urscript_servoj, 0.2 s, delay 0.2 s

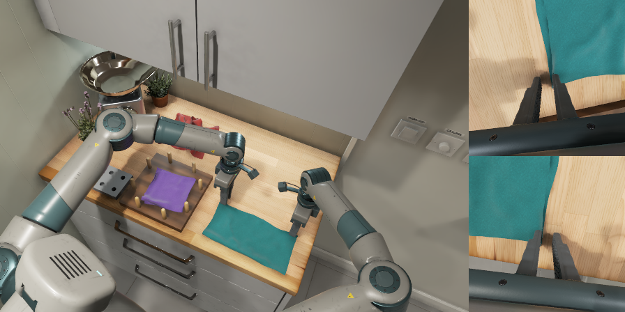R joints 112 48 -119 97 -72 81 -46, 595 -340 23, -11 0 -99, 99 -3 -11, 20. L joints 102 3 -105 77 -69 81 -21, 603 -81 24, -11 0 -99, -99 3 11, 20. Torso joints 651. Base. Camera 15 -303 1092, 57 20 -79, 41 -91 6
servoj([1.9564, 0.8456, -2.0834, 1.6979, -1.2648, 1.4103, -0.7992]) # right
rq_move(215) # right
servoj([1.7800, 0.0449, -1.8242, 1.3459, -1.2047, 1.4180, -0.3654]) # left
rq_move(215) # left
set_torso([0.651])
set_base([0.000, 0.000, 0.0000])

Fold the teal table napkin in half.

servoj([2.0194, 0.8637, -2.0679, 1.7319, -1.3023, 1.3942, -0.7724]) # right
rq_move(190) # right
servoj([1.8473, 0.0539, -1.8170, 1.3861, -1.2514, 1.4042, -0.3270]) # left
rq_move(190) # left
set_base([0.000, 0.000, 0.0004])
